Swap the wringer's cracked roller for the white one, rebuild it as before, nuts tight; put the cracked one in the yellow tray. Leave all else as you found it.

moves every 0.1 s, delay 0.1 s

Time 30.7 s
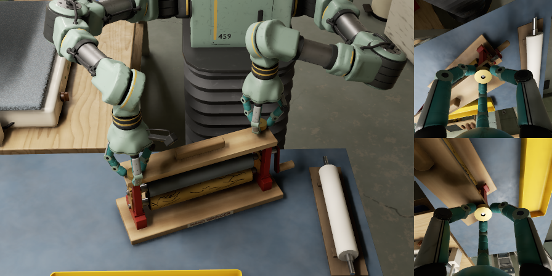C543 R459736478501600500427500432032t500476646i521512646m480512646e421678538 L531736520500600500599500511032t500524646i520488645m480487645e598697529

R502499501500569500500 L501499501500569500500t500504501
R501498501500570500500i502501500 L501499501500569500500i502499501
R501498502500570501500 L501499502500570500500
R501498502500570500500 L501499502500570500500
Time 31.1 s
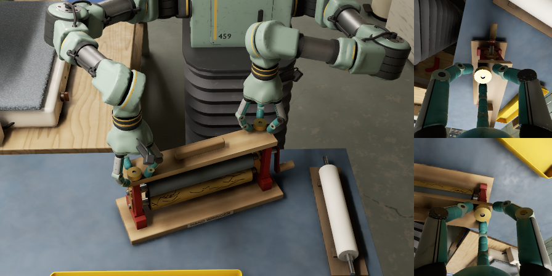C543 R459736478500600500400500507042t500471646i525515647m475514647e420680537 L531736520500600500576500435042t500529646i525485646m475486646e599691530

R501499502500569500500 L501498502500570500500e501486503
R502499502500569500500 L501499501500569500500
R501499502500570500500e502512495 L501498501500569500500
R501499501500570500500 L501499501500570500500
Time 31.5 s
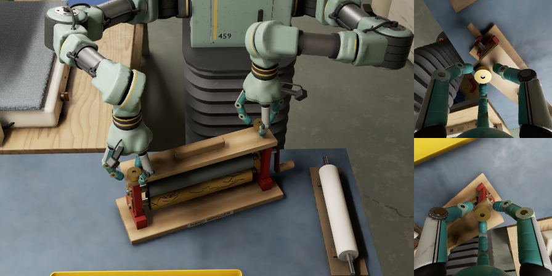C543 R459736478500600500437500578042t500471646i525515647m475514647e420682537 L531736520500600500503500400042t500529646i525485647m475486646e600685531

R501498501500570500500 L501498501500570500500
R501499502500569500500 L501499502500570500500
R501498502500569500500 L501498502500569500500
R501499502500570500500 L501499502500569500500
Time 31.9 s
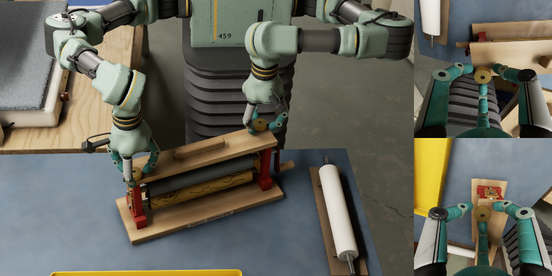C543 R459736478500600500515500599042t500471646i525515647m475514647e420686536 L531736520500600500428500430042t500529646i525485647m475486646e600680532

R501498501500570500500 L501499501500569500500e500493502
R501498501500570500500 L501499501500570500500
R501498501500569500500 L501499501500570500500
R502499502500569500500 L501499501500570500500
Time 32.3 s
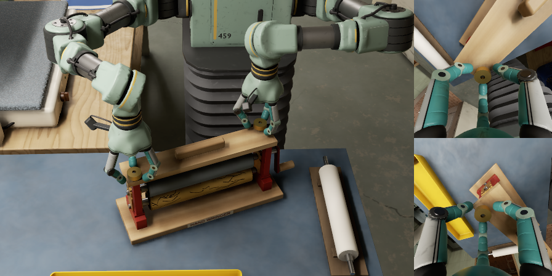C543 R459736478500600500583500556042t500471646i525515647m475514647e420689536 L531736520501600500400501505042t500529646i525485647m475486646e600677533

R501499502500570500500e506515493 L501499502500570500500
R501499502500570500500 L501498501500570500500
R501499501500570500500 L501498502500570500500
R501499501500569500500e505507496 L501498501500569500500
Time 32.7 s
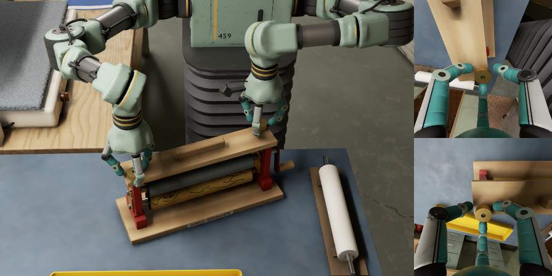C543 R459736478500600500597500476042t500471646i525515647m475514647e420693535 L531736520500600500437501577042t500529646i525485647m475486646e600673534

R502498501500569500500t500503500i497498500m504498500 L501499501501569500500t500496500i496502500m503502500
R501498502500569500500t500510500i496497500 L501499501501569500500t500495500i496503500m508505500
R502498502500566500500m504498500 L501499501500566500500t500495500i496503500m504502500
R501499502500549500500t500504500i496497500m504497500 L501499502500549500500t500495500i496503500m504502500
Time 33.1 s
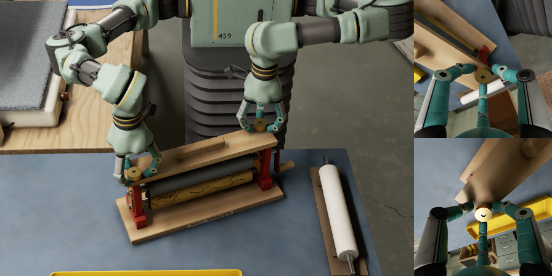C543 R459736478500600500549500413037t500474646i524514647m477513647e421696534 L531736520500600500514500599037t500526647i523486647m477487646e599670535

R501498502500528500500t500502500i496498500m504497500 L501499502500528500500t500495500i495503500m503502500
R501499501500511500500t500499500i496498500m504498500 L501499502500511500500t500499500i498501500m501501500
R501498501t500505498i494497497m506497497 Lt500493497i490506495m510506495
Rt500515493i482490490m517490490 L501499501t500484491i479512487m522512487
